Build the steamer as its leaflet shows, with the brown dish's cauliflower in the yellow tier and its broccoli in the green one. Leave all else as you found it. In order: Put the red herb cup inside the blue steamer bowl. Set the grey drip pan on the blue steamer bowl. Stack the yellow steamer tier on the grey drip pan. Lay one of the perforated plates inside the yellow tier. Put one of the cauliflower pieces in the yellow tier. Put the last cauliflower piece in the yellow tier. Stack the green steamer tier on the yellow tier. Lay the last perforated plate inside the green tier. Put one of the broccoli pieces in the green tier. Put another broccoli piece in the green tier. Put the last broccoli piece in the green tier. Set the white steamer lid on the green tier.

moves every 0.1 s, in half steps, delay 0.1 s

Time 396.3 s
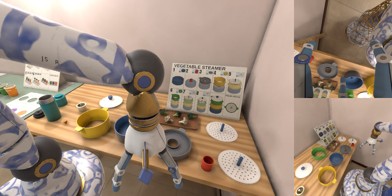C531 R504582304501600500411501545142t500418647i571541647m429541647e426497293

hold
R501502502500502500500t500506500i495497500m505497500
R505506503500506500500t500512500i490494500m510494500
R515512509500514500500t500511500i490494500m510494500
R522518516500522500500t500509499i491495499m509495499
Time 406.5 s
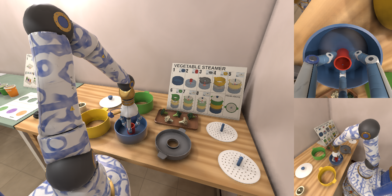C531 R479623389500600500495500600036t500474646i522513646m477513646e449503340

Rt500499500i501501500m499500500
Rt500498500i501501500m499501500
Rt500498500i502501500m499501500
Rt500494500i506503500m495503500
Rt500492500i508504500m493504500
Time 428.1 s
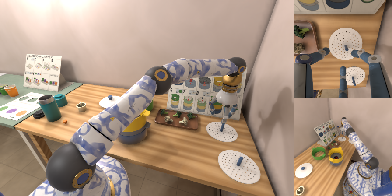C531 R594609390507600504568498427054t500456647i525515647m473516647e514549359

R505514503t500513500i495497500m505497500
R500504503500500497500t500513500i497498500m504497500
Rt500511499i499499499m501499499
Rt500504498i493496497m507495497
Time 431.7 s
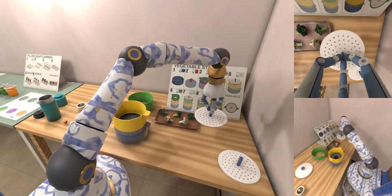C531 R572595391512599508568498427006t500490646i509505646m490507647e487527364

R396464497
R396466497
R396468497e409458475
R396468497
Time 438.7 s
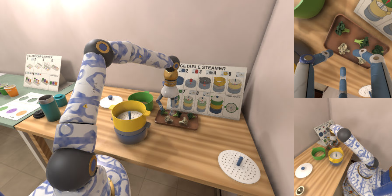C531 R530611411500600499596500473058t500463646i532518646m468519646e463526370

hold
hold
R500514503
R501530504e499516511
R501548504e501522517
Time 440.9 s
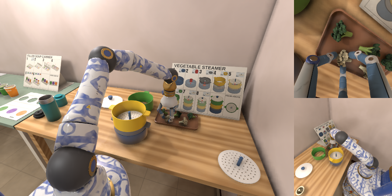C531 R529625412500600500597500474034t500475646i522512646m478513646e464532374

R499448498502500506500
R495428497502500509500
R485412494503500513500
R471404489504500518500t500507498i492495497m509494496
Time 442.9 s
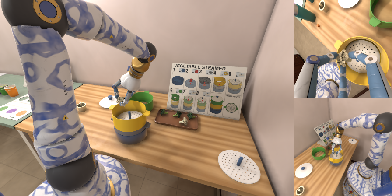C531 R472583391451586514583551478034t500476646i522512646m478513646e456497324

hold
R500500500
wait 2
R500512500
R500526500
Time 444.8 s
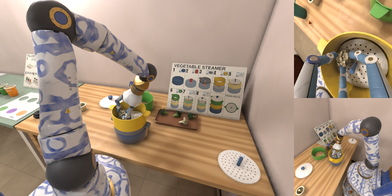C531 R472601391450586513583551478034t500475646i522512646m478513646e453502338

R500498500t500498500i501501500m499501500
R500498500t500498500i502501500m498501500
Rt500497500i502501500m498501500
Rt500496500i504502500m497502500
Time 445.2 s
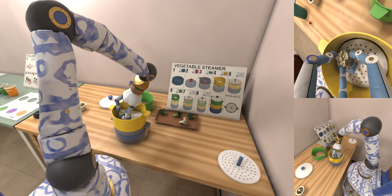C531 R472601391450586513583551478039t500473646i524513647m476514647e453502337

Rt500496500
Ri503502500m498501500
R500496500
R500488500
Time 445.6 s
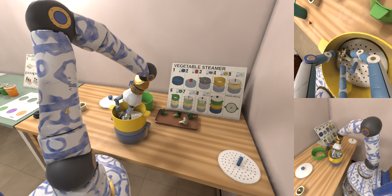C531 R472601391450586513583551478046t500469646i527515647m473516647e453501337

R500474500
R500450500
R503432500500498500500
R511432501502494496500
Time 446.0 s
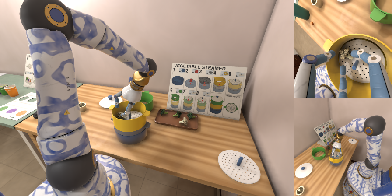C531 R472592391450586514583551478047t500469646i528516647m473516647e454499330

R525444506503488490500t500497500i503502500m497502500
R549464510505484486500t500494500i504503500m495503500
R572484514506482485500t500495500i504502500
R588504518505480483500
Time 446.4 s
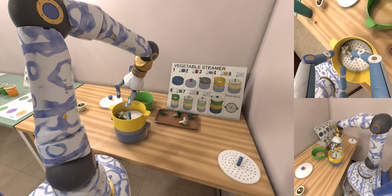C531 R480582392457589512589545488054t500465646i530518647m470518647e456499331

R597518520505478481500e508532578
R597528520505476481500e515536574
R598534517505476481500e526536566
R598536517505476481500e533536558
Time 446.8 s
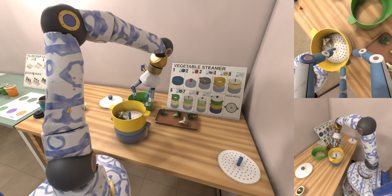C531 R502586396467594508594532505058t500463646i532518647m468519647e460507347

R596534519504476479500e536538553
R596534519502474480500e540540550
R598536517502474480500
R597536520502474480500
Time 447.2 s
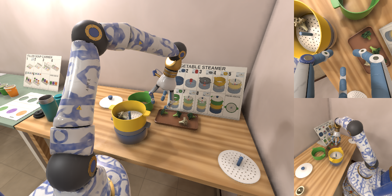C531 R523594400480598504595519524058t500463646i532518647m468519647e469516358

R594538520502476480500
R589542516501476482500
R578546515499478483500
R558546513499482486500
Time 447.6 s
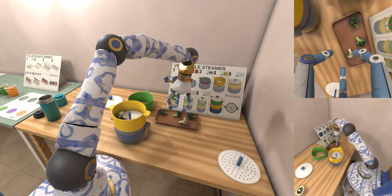C531 R544602403492600501591507542058t500463646i532518647m468519647e480526365

R537544509500484487500
R518532504501490492500
R506520501501494494500
R503510500
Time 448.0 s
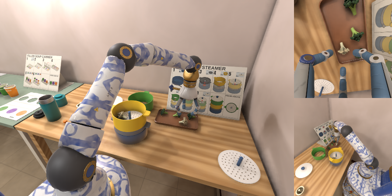C531 R551610405499600500586501551058t500463646i532518647m468519647e482529367

hold
R500500500
hold
R500504500
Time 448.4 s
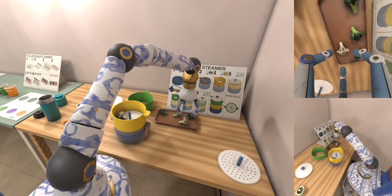C531 R551611405500600500586500551058t500463646i532518647m468519647e482529368

R500516500
R500530500e499514511
R502548499e502522516
R500558500t500503500i497498500m503498500
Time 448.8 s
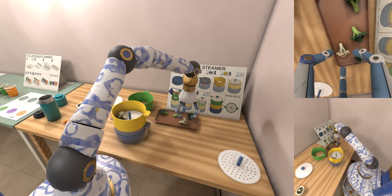C531 R552618405500600500586500551058t500463646i532518647m468519647e482532370

R500548500t500509500i492496500m508495500
R500528500t500512500i489494500m511494500
R502512499t500512500i489494500m511494500
Rt500512500i489494500m511494500
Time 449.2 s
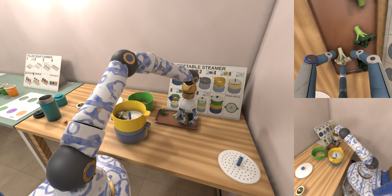C531 R552625405500600500586500551036t500474647i523513647m477513647e483535371

Rt500509500i489494499m511493499
Rt500502499i496498498m504497498
Rt500505497i492495495m508495495
Rt500509495i488493493m512493493
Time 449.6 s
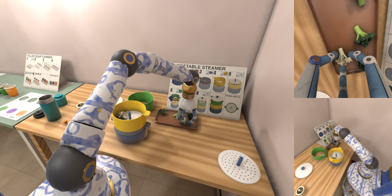C531 R552625405500600500586500551032t500476647i521512647m479512648e483535371

Ri489494494
hold
hold
R500486500
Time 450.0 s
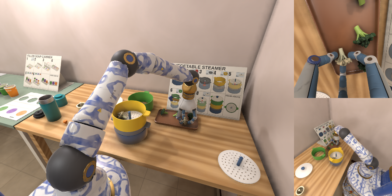C531 R552625405500600500586500551031t500476647i520511646m479512647e483535371

R498470501
R494448499499498496500
R486428495497496490500
R467414490495494487500
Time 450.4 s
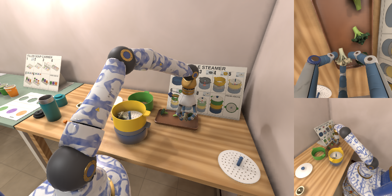C531 R551615405504600499585497553031t500476647i520511646m479512647e479529369

R446412486494492482500e418442473
R431420483494490482500e404442466
R417430479494492482500
R410442476491492482500
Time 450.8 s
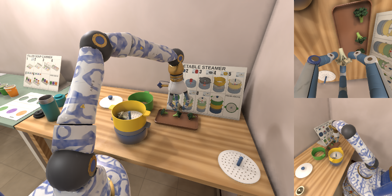C531 R536597401517598497580488558031t500476647i520511646m479512647e459516360

R405448476491492482500
R403454474491492482500i490495496
R401458471489492483500e414472430
R399462472488492481500e419482432
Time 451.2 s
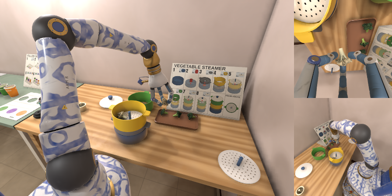C531 R516587395531595493574481564031t500477647i520511646m479512647e440507345

R399464475490492480500e423488431
R401468474489492483500e427496436
R406476474490494485500
R423494479492496486500
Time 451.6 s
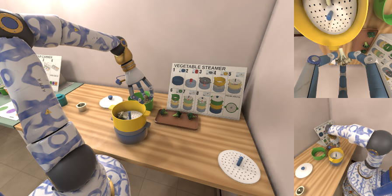C531 R495580390544589489567475570031t500477647i520511646m479512647e424505330

R441508483491496489500
R467516490494498492500
R486516495
R497510500497500500500
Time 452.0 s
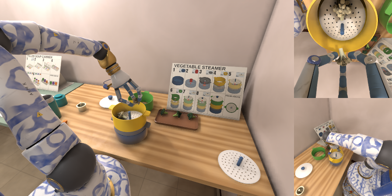C531 R486583387550586487564474572031t500477647i520511646m479512647e417508327

R500506500
hold
hold
hold
R498510501t500509496i491495497m512493494
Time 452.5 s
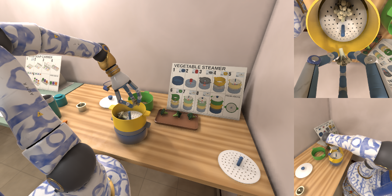C531 R486583387550586486564475572031t500477647i520511646m479512647e417508328

R497524500502498499500
R497544500
R498560501
R501560502
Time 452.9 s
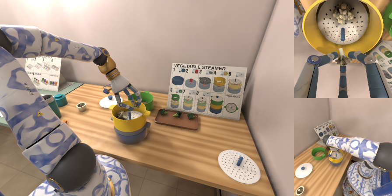C531 R486591387550585487563474573031t500477646i521511647m480512647e415511331

R500550500
R499534498501500502500
R500522500
R502510499
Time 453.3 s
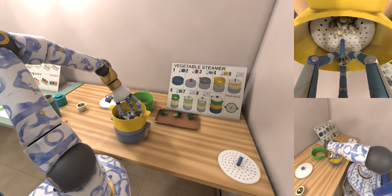C531 R486601387550586487564474572031t500477646i521511647m480512647e414513335

hold
hold
R500498500t500507497i492496497m508494496
R500496500t500502499i497499499m503498499
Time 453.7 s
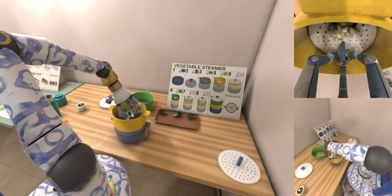C531 R486601387550586487564474573031t500477646i521511647m480512647e414513335

Rt500499500i501500500m499500500
R500498500t500499500i501501500m499501500
R500498500t500498500i502501500m499501500
Rt500498500i502501500m498501500
